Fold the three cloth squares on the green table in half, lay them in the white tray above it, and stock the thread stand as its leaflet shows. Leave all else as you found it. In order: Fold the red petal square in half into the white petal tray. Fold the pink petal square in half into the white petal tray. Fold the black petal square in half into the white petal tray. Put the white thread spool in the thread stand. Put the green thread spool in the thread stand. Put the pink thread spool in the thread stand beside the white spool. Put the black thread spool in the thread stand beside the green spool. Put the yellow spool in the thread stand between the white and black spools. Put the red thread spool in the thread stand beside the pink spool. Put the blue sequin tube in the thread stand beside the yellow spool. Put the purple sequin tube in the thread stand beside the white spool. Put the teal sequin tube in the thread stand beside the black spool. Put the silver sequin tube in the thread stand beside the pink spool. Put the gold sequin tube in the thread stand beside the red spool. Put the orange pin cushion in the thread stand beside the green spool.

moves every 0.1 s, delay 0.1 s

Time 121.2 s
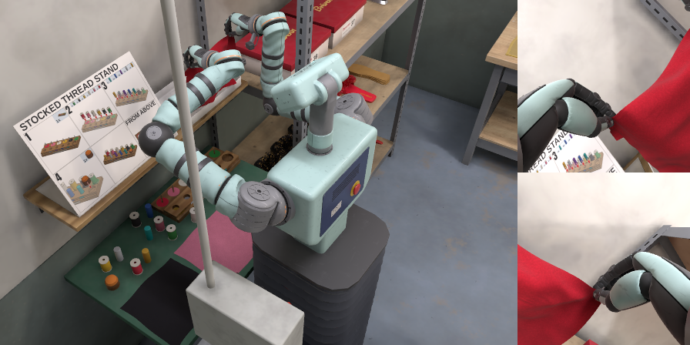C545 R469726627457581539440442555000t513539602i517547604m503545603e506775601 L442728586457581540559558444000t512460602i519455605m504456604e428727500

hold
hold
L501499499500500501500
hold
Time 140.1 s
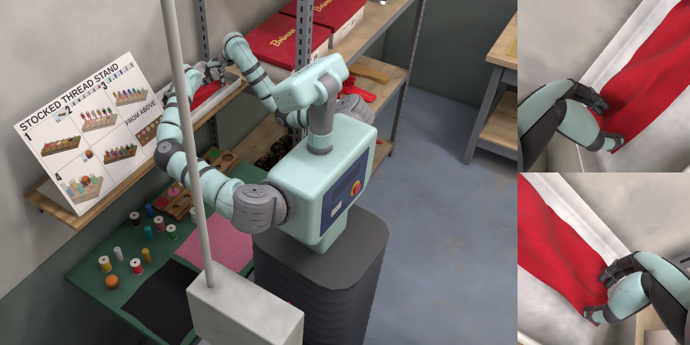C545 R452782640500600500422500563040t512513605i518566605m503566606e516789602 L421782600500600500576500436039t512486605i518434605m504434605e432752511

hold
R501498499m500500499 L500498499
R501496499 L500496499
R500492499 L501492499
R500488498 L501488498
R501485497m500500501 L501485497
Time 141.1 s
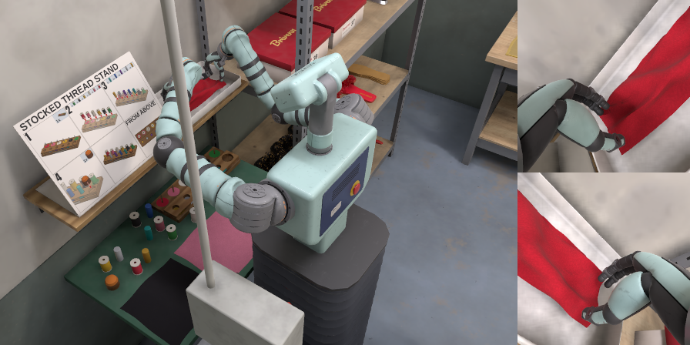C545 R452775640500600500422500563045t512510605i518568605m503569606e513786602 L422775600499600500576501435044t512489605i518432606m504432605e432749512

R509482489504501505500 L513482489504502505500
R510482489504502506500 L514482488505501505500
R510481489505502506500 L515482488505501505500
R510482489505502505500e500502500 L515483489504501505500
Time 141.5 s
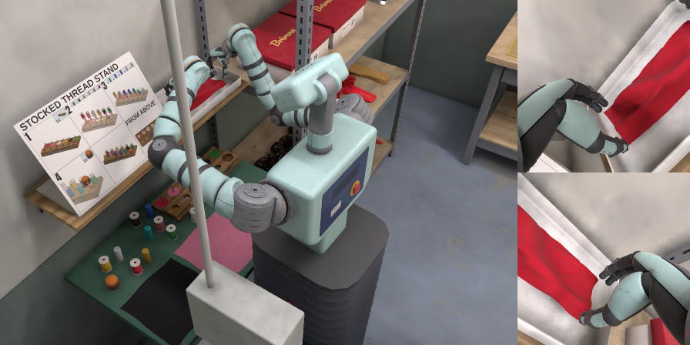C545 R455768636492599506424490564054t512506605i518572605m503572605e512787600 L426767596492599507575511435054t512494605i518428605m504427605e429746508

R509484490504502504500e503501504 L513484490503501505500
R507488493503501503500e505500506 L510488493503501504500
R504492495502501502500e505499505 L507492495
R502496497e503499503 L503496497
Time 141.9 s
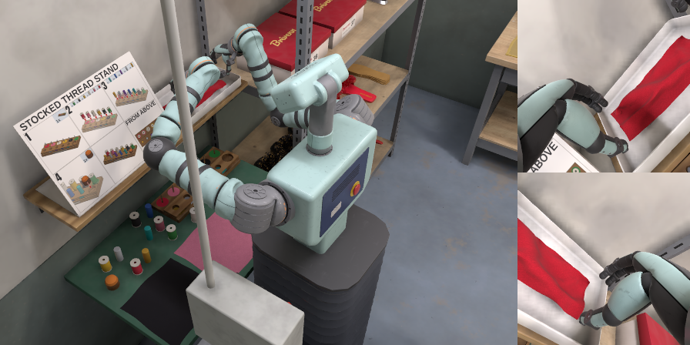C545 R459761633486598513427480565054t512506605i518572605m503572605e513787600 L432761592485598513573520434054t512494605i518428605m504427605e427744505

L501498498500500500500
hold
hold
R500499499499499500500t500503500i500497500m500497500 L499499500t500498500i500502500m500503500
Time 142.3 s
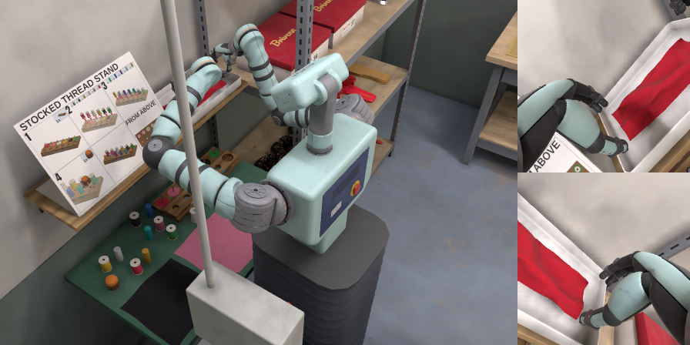C545 R459761632485598514427480565054t512506605i518572605m503572605e513787601 L432761592485598514573521434054t512494605i518428605m504427605e427743504

R499501500t500509500i500492500m500492500 L498501501499500499500t500492500i500508500m500508500
R496504502499499498500t500512500i500488500m500488500 L496504503498499498500t500489500i500511500m500512500
R493506503498499497500t500511500i500488500m500488500 L493506506498499498500t500489500i500512500m500512500
R492507504498499497500t500511500i500488500m500488500 L492507507498500498500t500490500i500512500m500512500
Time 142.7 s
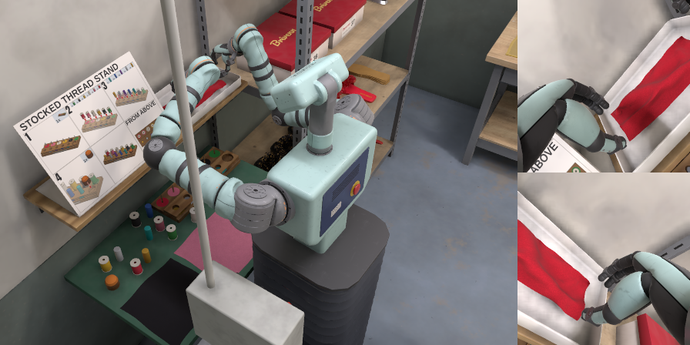C545 R458762633486598512426482565040t512513605i518565606m503565605e514787601 L431762593486598512573518435041t512488605i518434606m504434605e427744505

R492508504498499497500t500510500i500494500m500494500 L492508507498499497500t500489500i500506500m500505500
R492508504497499498500t500504500i500494500m500495500 L491508506498499497500t500496500i500506500m500506500
R492507504497499498500t500504500i500497500 L492508506498499497500t500495500m500503500
R491507504498499497500t501505498i500494499m500496499 L492508506498499497500t501497499i500504499m500502499
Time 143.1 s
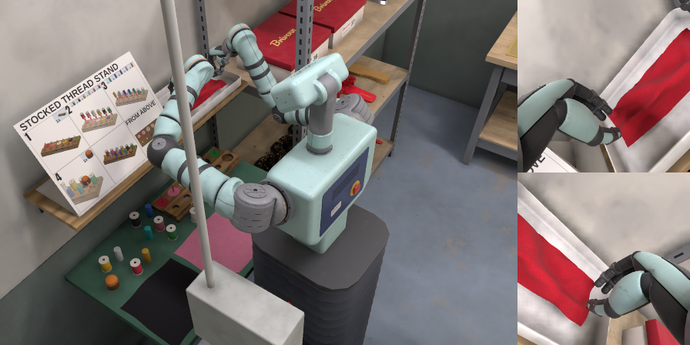C545 R454766636491599508424488564018t512524605i518555606m503555606e514786603 L427766597490599508575513435020t512477605i518445606m504445606e429746508

R491508503498499497500t500502500i500499500m500499500 L492508506498499497500t501488496i500508497m500505498
R492508503498499497500 L492508506498500497500t500498500i501500500m500501500
R492507504498498497500 L492508506498500497500i500498501
R493507503498499498500 L493507505498499498500m500498501
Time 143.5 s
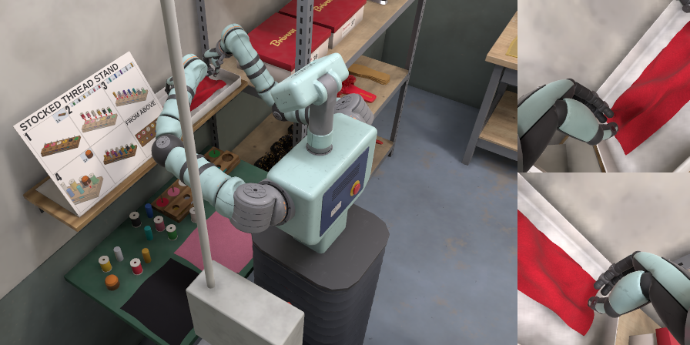C545 R450770638496600504423494564013t513526604i518552605m503552605e514784604 L423770600495600504576506435007t513470603i518451604m504449604e432747511

R496506502498500498500 L494507503498499498500
R497506501 L497507502t500501500
R498505500499500499500 L498506500500500499500
R499505499 L498506499499500499500
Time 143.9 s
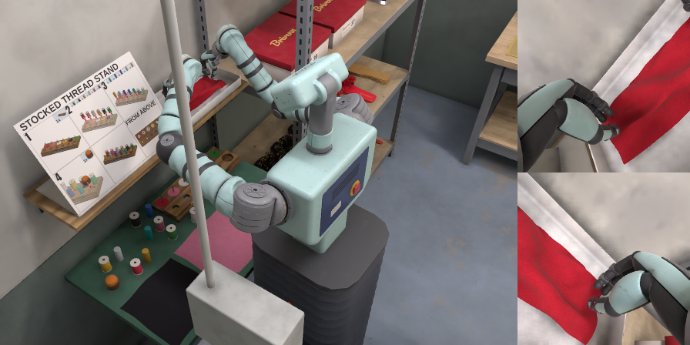C545 R447774640499600501422498563014t513526605i518552606m503553605e514782605 L421774603498600501577502436013t513474605i518448605m504447605e434748514

R499505499499499499500 L499506499499500499500
R499506499 L500506499
R500506498500500500500 L501506499
R501506498 L501505498
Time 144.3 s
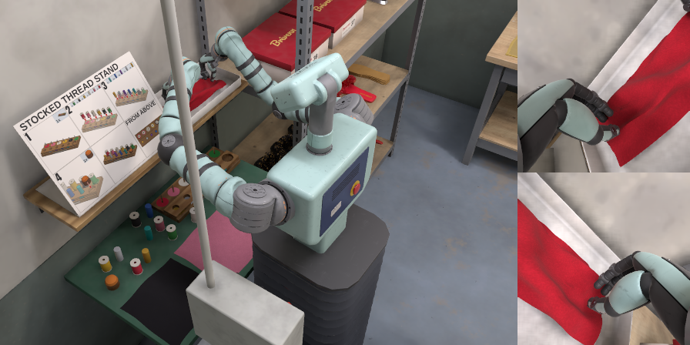C545 R447777640500600499422501562014t513526605i518552606m503553605e514783605 L420778603500600500577500436014t512474605i518448605m504447605e434750514

R501506498 L501505498
R501505498 L501505498
R501504498 L501504498
R501503498 L500503498
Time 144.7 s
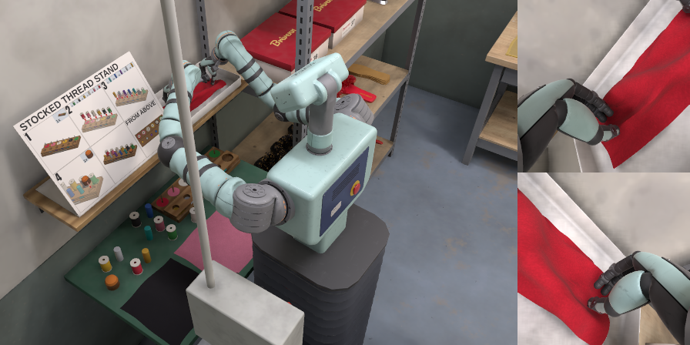C545 R447781640500600500422500563014t513526605i518552606m503553605e515785604 L420781603500600500576500436014t512474605i518448605m504447605e434751514

R501501498 L500502498
R501501498 L502500498
R502501498 L502500497
R504501497 L503500496
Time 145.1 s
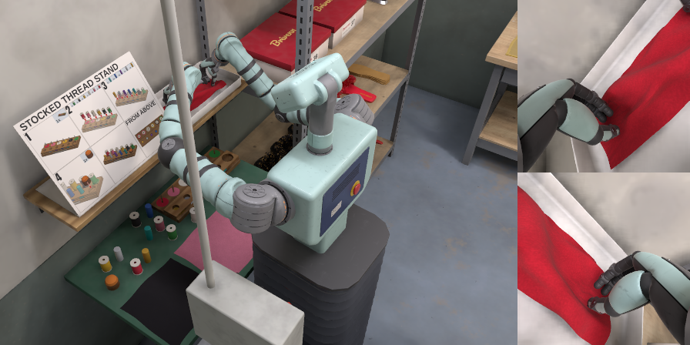C545 R447782640500600500422500562014t513526605i518552606m503553605e516786604 L420782603499600500577500436014t512474605i518448605m504447605e434752514

R505501496i500501500 L505500496
R506501496 L507500495
R507501495 L507500495
R507501495 L507500495
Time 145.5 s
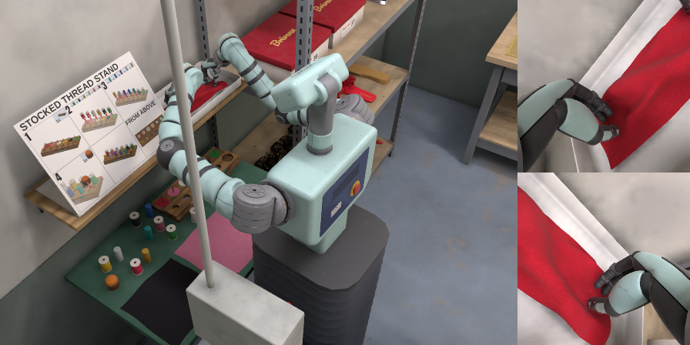C545 R448782639500600500422500563014t513526605i518553605m503553605e516788604 L422782601499600500576501436014t512474604i518448605m504447605e433753513

R506500496m501500500 L507500495
R506500496 L506500495
R506501496 L506500495
R505501496 L505500496i501499500m499500500
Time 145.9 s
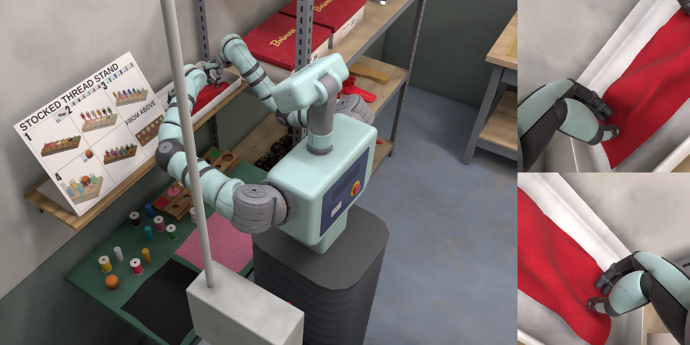C545 R451782637500600500422500562014t513526605i518553605m504553605e517789603 L424782600499600500576501436014t512474604i518448605m504447605e432753512

L503500497
Rm499500500 L502500498
Ri499499500
Lt501500500
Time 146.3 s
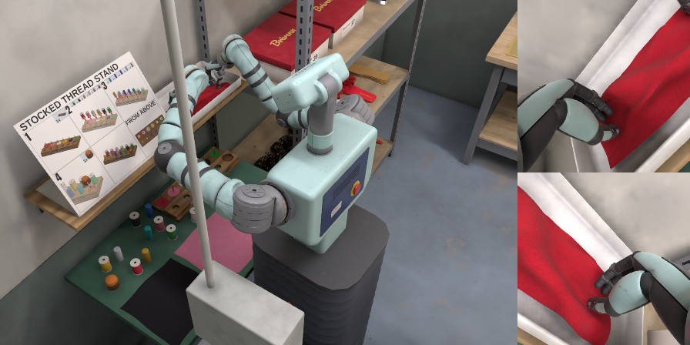C545 R452782636500600500422500563014t513526605i518553605m504552605e517790602 L426782599499600500577501436014t513474604i518447605m503447605e432753511

Lm501500500
Rm500501500 Li499500500
L500500500i499501500
R500500501 L499500500t500501500
R497500502i501500499 L497500501
R494500503 L495500503
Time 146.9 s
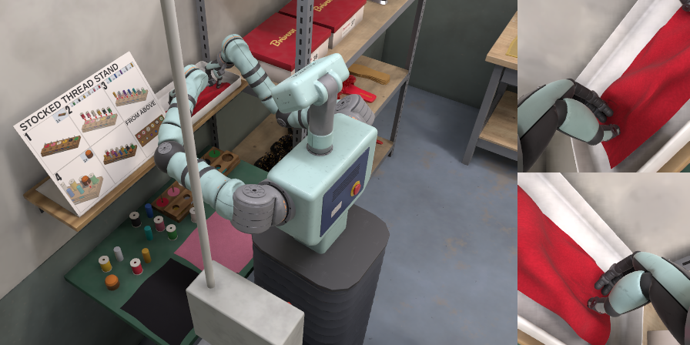C545 R452782637500600500422500562013t513526605i517551605m503553605e517790602 L425782599499600500576500436014t513474604i518448605m504448605e432753511

R493500504i501502500 L493500504i500499500
R492500504 L492500504t500499500
R492500505 L492500504i500498500
R492500505 L492500504
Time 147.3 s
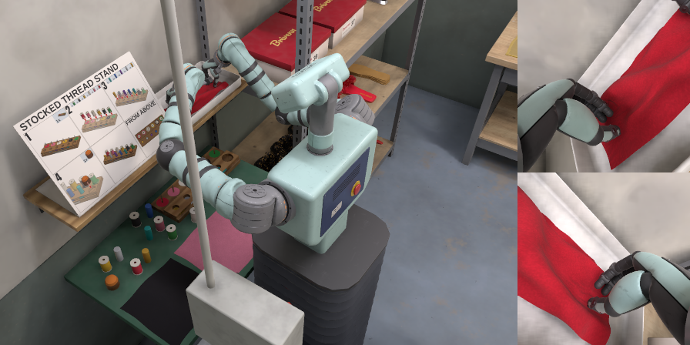C545 R448782639500600500422500562014t513526605i518552604m503552605e516788603 L422782601500600500576500436014t513475605i517448605m504448605e433753513

R493500504t500500499i500502501m500501501 L492500504
R494500503 L493500503t499499500
R495500502 L495500502
R496500501 L496499501i501499501m499499501
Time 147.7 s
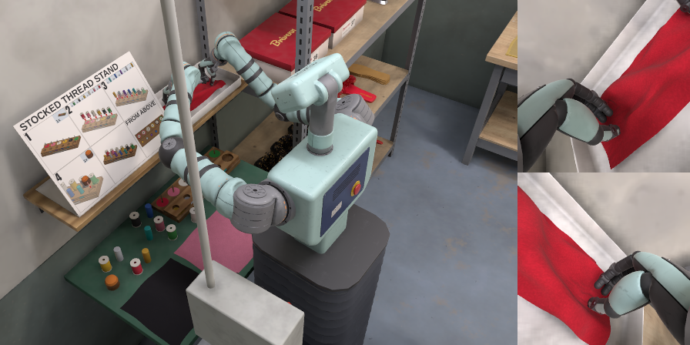C545 R445782641500600500422500563013t513526604i518552605m503552605e515785605 L419782603500600500576500436014t513474605i517448605m504448605e435752514

R498498500 L498498500
R500495500t501506499i500497500m500498500 L499495499
R501491499t501513496i499492497m500496498 L500490499m500499500
R501486498t502516495i499490497m500495498 L501486498t500502500i500499500m500498500
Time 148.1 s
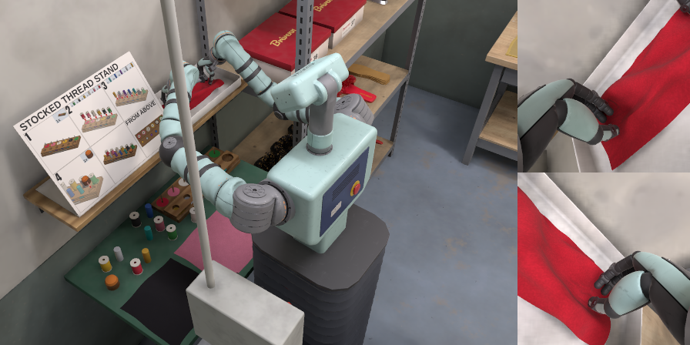C545 R445781642500600500422500563010t513528604i518551605m503552605e515784605 L418781604500600500577500436014t512474605i518447606m503447606e435752515

R503482496t501505498i500498499m500501499 L504483496t500508500i499494500m501493500
R505481495t499485503i500514502m500513502 L505481495t500513500i499488500m501488500
R506482494t499473504i500522502m500517502 L506481494t501516500i500484500m500485500
R507482494t499474503i500521501m500517501 L507483494
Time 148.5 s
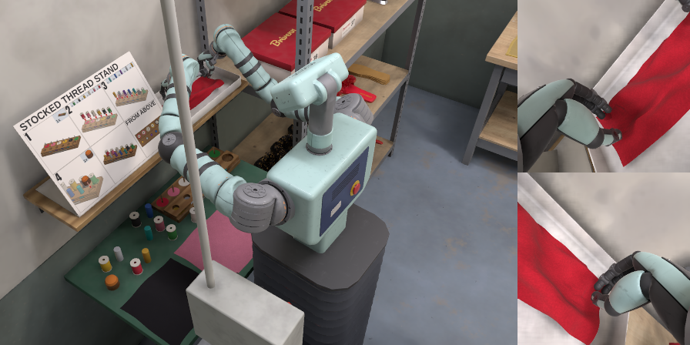C545 R446774641500600500422500563012t513530603i517553605m503556605e513781605 L420774603500600500576500436031t512482605i518438606m504438606e435748515

R507486495m500511500 L507487495
R505491496 L505491496t500503500
R503495497 L503495497
R501497498
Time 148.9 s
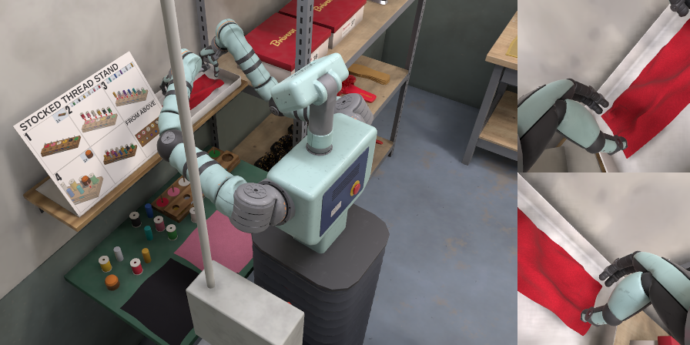C545 R448769639500600500422500563048t513509605i518570605m503570605e511779604 L422769602500600500577500436049t513492605i518429606m503430606e435746514

hold
hold
R502500498 L501500498
R503502497 L502501499
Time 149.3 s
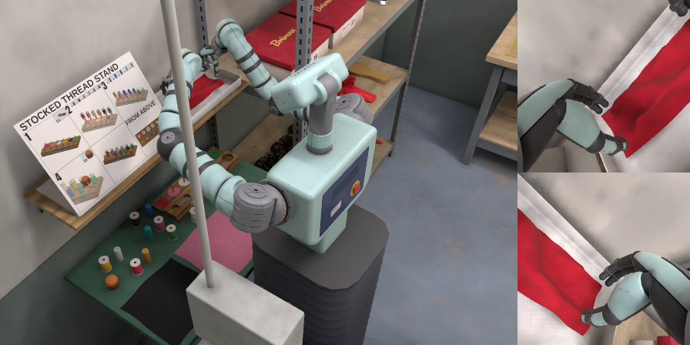C545 R448769639500600500422500563049t513508605i518570605m503570605e511779604 L422769602500600500577500436050t513492605i518429606m503430606e435746514

R505504496 L503504499e500500499
R507506496 L504507499
R507508495 L504508499
R506508495 L504508500
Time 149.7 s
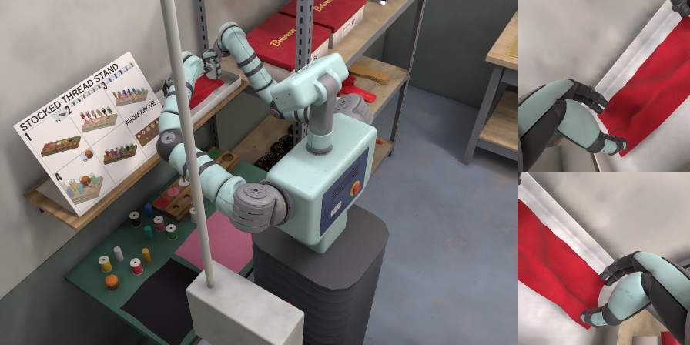C545 R450772638500600500422500563049t513508605i518570605m503570605e512782604 L423772602500600500576500436050t513492605i518429606m503430606e434746514

R505505496 L503506499
R504503497 L502503499
hold
hold
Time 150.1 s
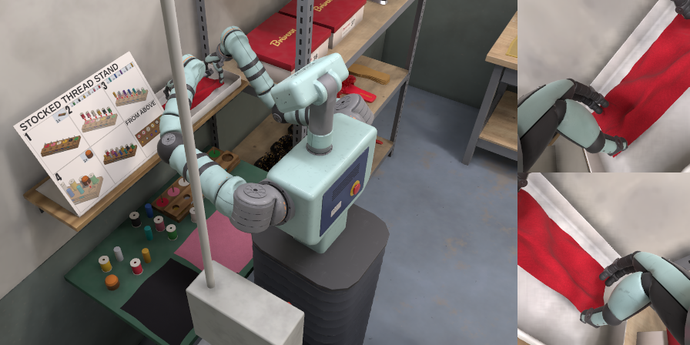C545 R452775637500600500422500563049t513508605i518570605m503570605e514786603 L424775603500600500577500436050t513492605i518429606m503430606e434748514

hold
R500498497499500501500t500503500i500499500 L501499498501500499500t500495500i500504500m500506500
R498498495497499502500t500509499i500494500m500497499 L502499499503500498500
R497499493494497504500t500503500i500497500m500498500 L502499501505500496500t500495500i500504500
R496500490491496506500t500506499i500496500m500497500e502502501 L503500502506500495500t500498499m500502499
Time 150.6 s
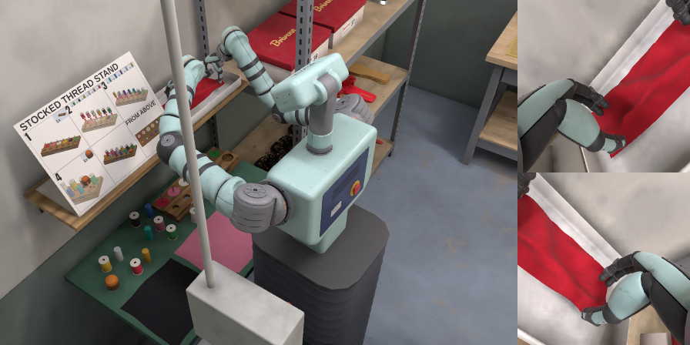C545 R451775636498600496421501562042t513513604i518567605m503569605e514786602 L424775603502600503576500436042t513488605i518432606m503435606e434748514

R495500489490497507500t500498500i500500501 L503500502507500494500t500490499i499507499m500504499
R495500490490497507500 L503500503508500494500t500498499i500503499m500501499
R495502491491497506500i500501500 L503502502506500495500t500501500i500501500m500499500
R496503492494497505500 L503504501504500496500i500498500
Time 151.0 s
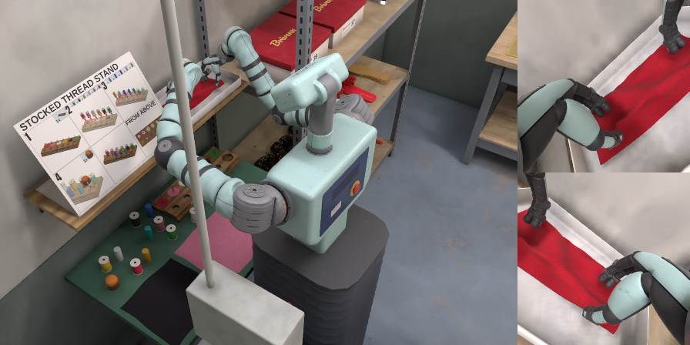C545 R448776632488598482418501557041t513513604i517567606m503567605e514787602 L426776605511599513576500436033t513483604i518437605m503437605e432751512

R499505494497498503500 L502505501503500498500
R500506496 L502506501
R500506498 L502506500
R500505498 L502506499
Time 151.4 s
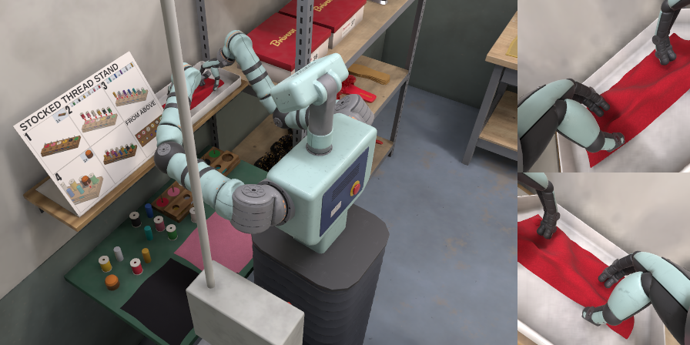C545 R447779630485596477417500555042t513512604i518567605m503567605e515790601 L427779606513598516576500436038t513486604i518436605m503436605e432754511

R501504498 L502504499
R501502498 L501502499
hold
hold
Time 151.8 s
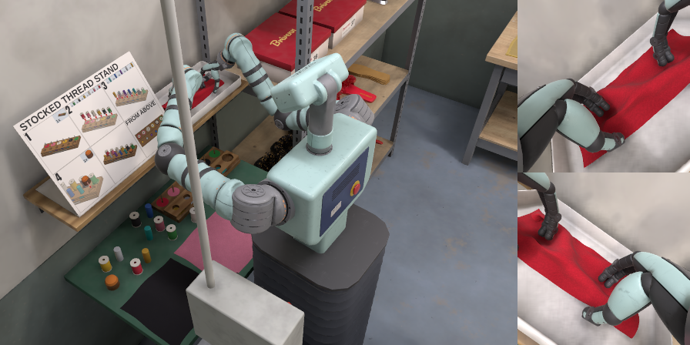C545 R446781630485596477417500555042t513512604i518567605m503567605e516791600 L427781607513598516576500436038t513486604i518436605m503436605e432755512

hold
Rt500501500 Lt500499500
R501498498i500499500 Lt500498500i500501500m500501500
R502498497t501507500i500496500m500498500 L501499498t500491499i500505499m500503499
R503498497t500502500i500498500 L502499497t500496500i500504500m500505500
R503498497t500504500i500495500m500493500 L502498497t500497500i500504500
R503499497t500504500i500495500m500495500 Lt500498501i500503501m500504501
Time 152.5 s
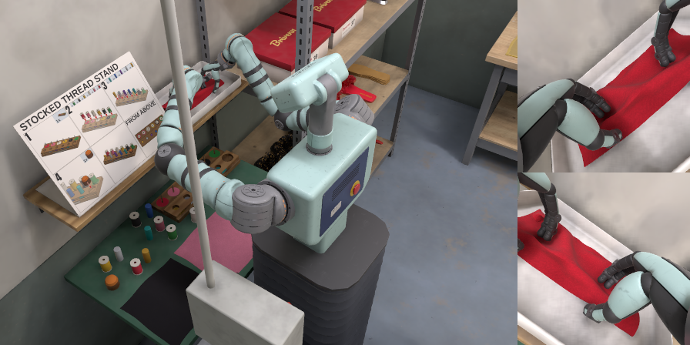C545 R447781630485596477417500555036t513516604i517564605m503565605e516792600 L427781606513598516576500436029t513480604i518439605m503439605e432756511

R503499497t500507500i500493500m500494500 L501498498i500504500m500505500
R503498497t500509500m500495500 Lt500497500i500504500m500505500
Rt500503500i500495500m500495500 Lt500496500i500505500m500505500
R502498497t500503500i500495500m500495500 Lt500495500i500504500m500505500
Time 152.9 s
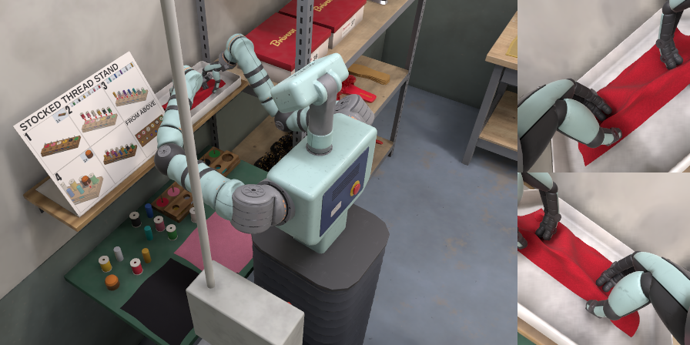C545 R448781629485596477417500555022t513523604i517557605m503558605e516793600 L427781606513598516576500436022t513478604i518444605m503444605e432755511

Rt500503500i500495500m500495500 Li500504500m500505500
Ri500495500m500495500 Lt500496500i500505500m500505500
Rt500504500i500495500m500495500 Lt500496500i500505500m500505500
Rt500504500i500495500m500495500 Lt500495500i500505500m500505500
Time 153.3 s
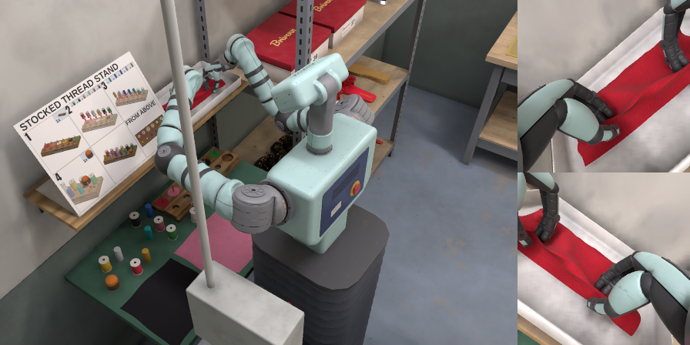C545 R448781629485596477417500555013t513526604i517552605m503552605e516793600 L427781606513598516576500436011t513473605i518449605m503450605e432755511

Rt500504500i500494500m500495500 Lt500495500i500505500m500506500
Rt500504500i500494500m500495500 Lt500495500i500505500m500506500
Rt499504500i500494500m500495500 Lt499495500i500505500m500506500
Rt499505500i500494499m500495500 Lt499495500i500506500m500506500
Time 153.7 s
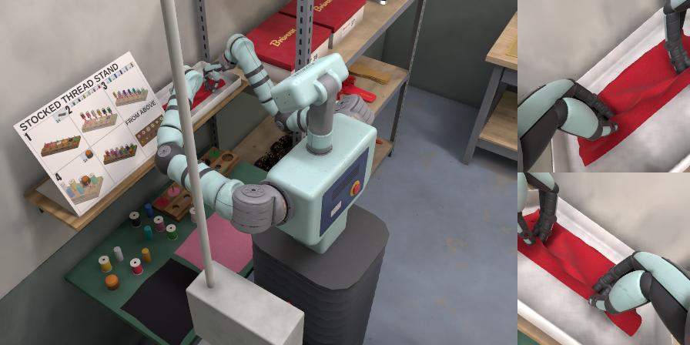C545 R448781629485596477417500555003t513530605i518545606m503546605e516793600 L427781606513598516576500436000t513468605i518455606m503457606e432755511

Rt500505500i500494498m500494500 Lt500494499i500506498
Rt500506499m500494499 L501499498t500493499i500504499m501503499
Rt500508498i500495498m500497498 Lt501484494i499509496m501507496
Rt501518493i499489495m501494496 Lt502474490i498514494m501510495
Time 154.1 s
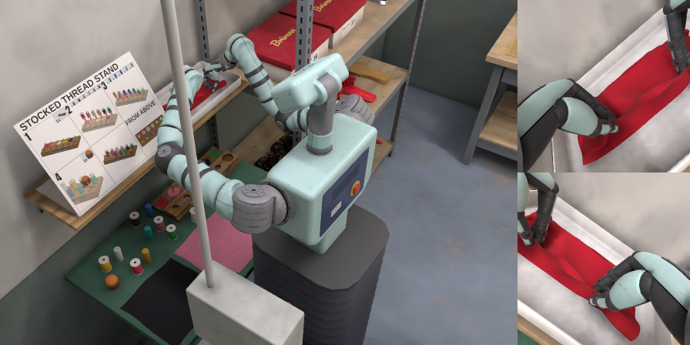C545 R448781629485596477417500555000t513530606i518543606m503542606e516793600 L427781606513598516576500436000t513469606i518458606m503459607e432755511

Rt503526489i498483492m501492495 Lt503470486i498518491m501512493
Rt503528487i497482491m501490495 Lm502511494
hold
hold
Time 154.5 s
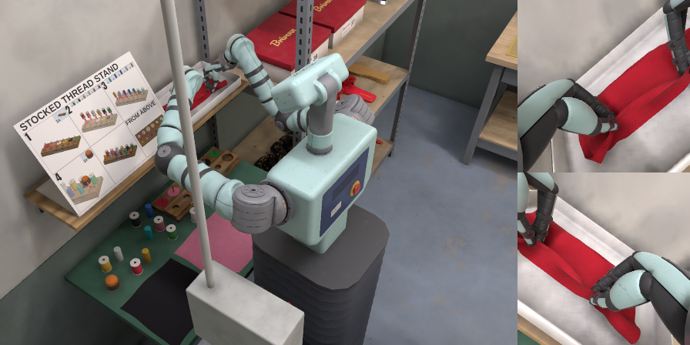C545 R448781629485596477417500555000t512531605i518542605m502542606e516793600 L427781606513598516576500436000t514467605i518458605m504462605e432756511

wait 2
R501498499 L501497499
R500496499 L500496499
R500494499 L500494499
R499493500 L500492499
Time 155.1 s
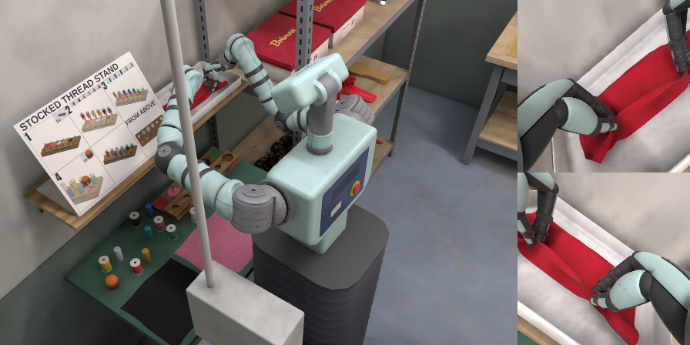C545 R448781629485596477417500555000t512531605i518542605m501542606e516792600 L427781606513598516576500436000t514467605i518458606m504462605e432755511

R499491500 L500491499
R499490500 L500490499
R498489500501501502500 L500489499501500501500
R498489500502501503500 L500489499502499503500
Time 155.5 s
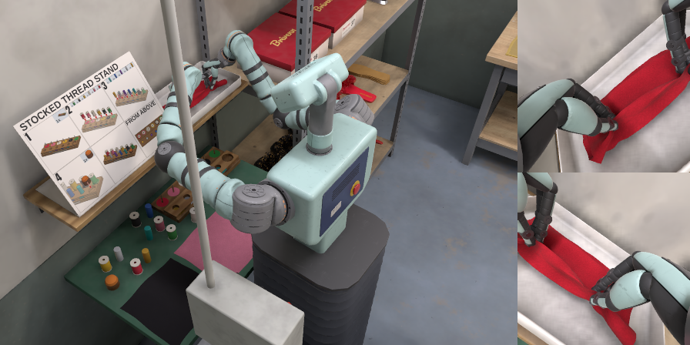C545 R447778630485596477417500555000t512531605i518542605m501542606e515790601 L427778607513598516576500436000t514467605i518458606m504462605e432753512

R498488500502501503500 L499489499503499504500
R498487500503502504500 L499488499504499504500
R498487501503502505500 L500487499504499504500
R498488501503502506500 L500487499504499505500
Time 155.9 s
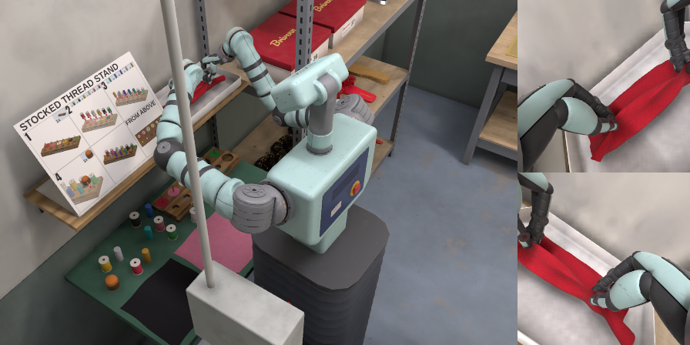C545 R446773631480596481418494557000t512531605i518542605m501542606e514788601 L426773607508598520577506437000t514467605i518458605m504462605e432752511

R498488500503501505500 L499488499504499505500
R498489500503501504500 L499489499503499504500
R498492500502501503500 L500492499502499502500
R499494499501501502500 L500495499502499502500
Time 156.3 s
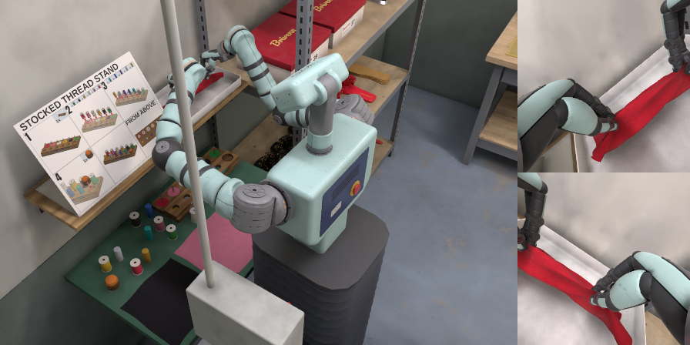C545 R444769632473595486420486558000t512531605i518542606m501542606e515788602 L425768608501597525577515438000t514467605i518458605m504462605e431750511

hold
L501498498
hold
hold
R500497499501500501500 L500497499
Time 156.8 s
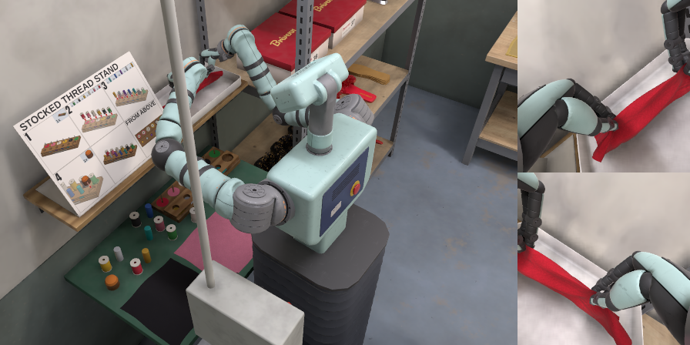C545 R444768632471595487421484559000t512531605i518543606m501542606e514787602 L425767608500596527578517439000t514467605i518458605m504462605e431750510

R499495500501500502500 L499495499501500501500
R498491501502501503500 L498492500502499503500
R496489501503502504500 L497489500503499504500
R495487502503502505500 L497487500504499505500
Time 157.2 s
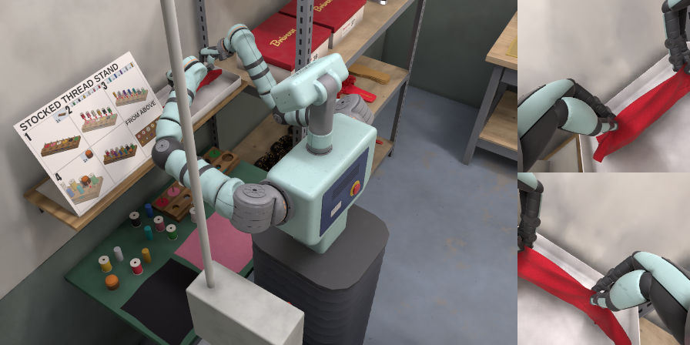C545 R443765633468594489422480559000t512531605i518543606m501542606e514787602 L424765608497596529578521440000t514467605i518458605m504462605e431749511

R495486502503501505500 L496487501504499505500
R495486502504502505500 L496487501504498505500
R495487502504502506500 L496486501505498505500
R495487502503502506500 L496486501505499505500
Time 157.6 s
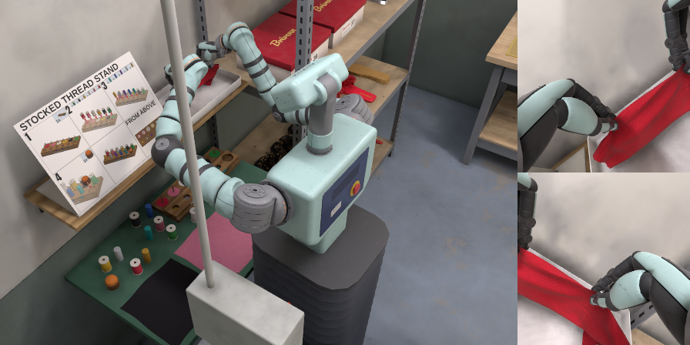C545 R440760635461592495425471560000t512532605i518543606m501542606e514785603 L422760610489593534577530444000t514467606i518458605m504462605e431748510

R495487502503502505500 L496487501504499505500
R494487503504502506500 L495488502504499505500
R494488503504502506500 L494488502505498506500
R494488503504502506500 L494488502505498506500
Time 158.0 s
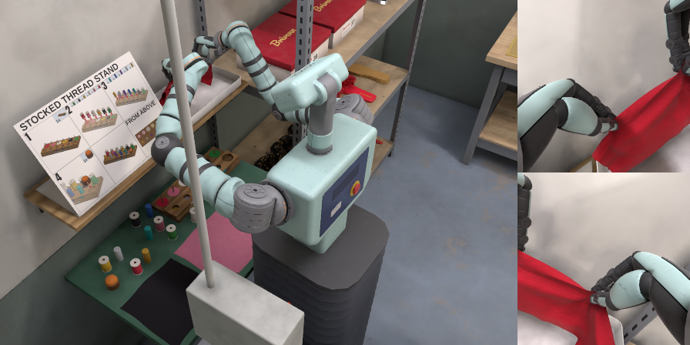C545 R437755637453588501430462560000t513533605i518543606m502540605e514784604 L419755611482590540575539447000t514467606i518458605m504462605e431747510

R494488503504502506500i498481491 L495488502505499506500
R494488502504502506500 L495488502504499505500
R495489502504501506500 L495489502504499505500
R496491501503501504500 L496492501503499504500
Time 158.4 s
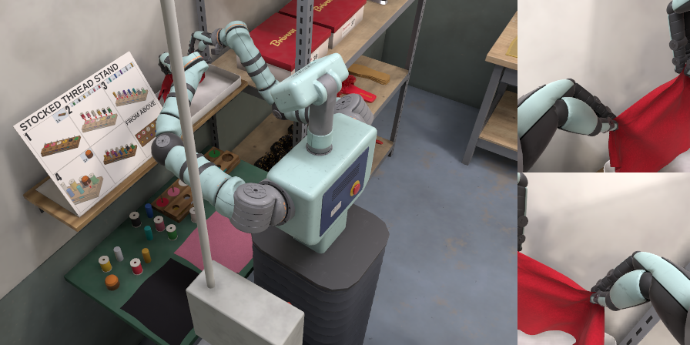C545 R434750639446584508435453560000t513533605i518542605m502540605e514783604 L416750613474585546573548452000t514467605i518458605m504462605e431745511

R498494500501501502500 L498495500502499502500
hold
R500498498500500501500
L501498498
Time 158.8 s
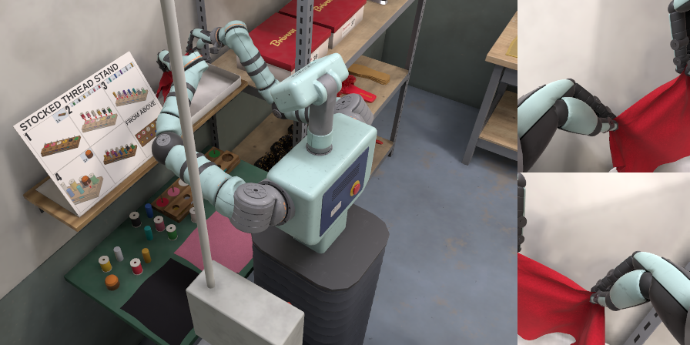C545 R433749640443582510437450560000t513533605i518542605m502540605e514783605 L415749614471583547572552454000t514467605i518458605m504462605e432745511

hold
hold
hold
hold
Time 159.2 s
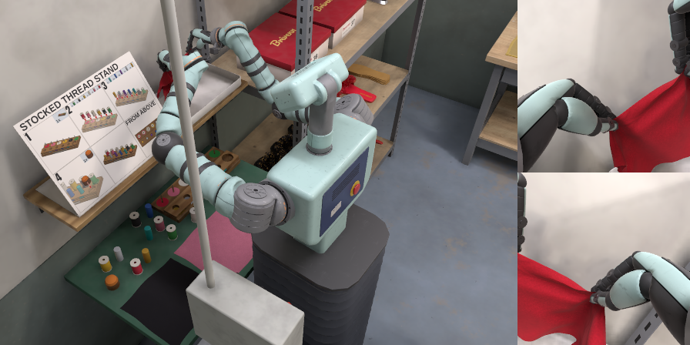C545 R433749640443582510438449560000t513533605i518542605m502540605e514783605 L415748614471583547572552454000t514467605i518458605m504462605e432745511

hold
hold
hold
hold
hold
